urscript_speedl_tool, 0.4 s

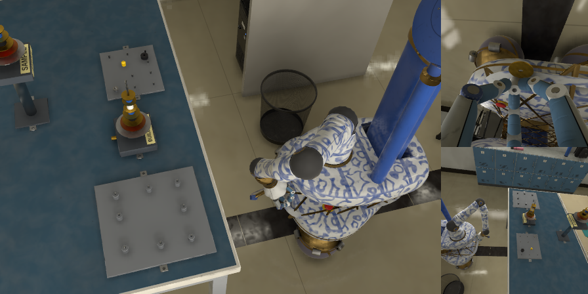R 307 1738 973, 48 88 -4, 22 -8 97, 13, tips 0 -14 146, 13 7 146, -13 7 146. Base. Camera 2028, 3 82 58, 100 -3 0

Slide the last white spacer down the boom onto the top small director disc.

speedl(in_tool([0.011, -0.003, -0.023, 0.00, 0.00, 0.00]), a=5)
rq_move(255)
set_thumb([0.000, 0.000, 0.000])
set_index([0.000, 0.000, 0.000])
set_middle([0.000, 0.000, 0.000])
set_base([0.000, 0.000, 0.000])
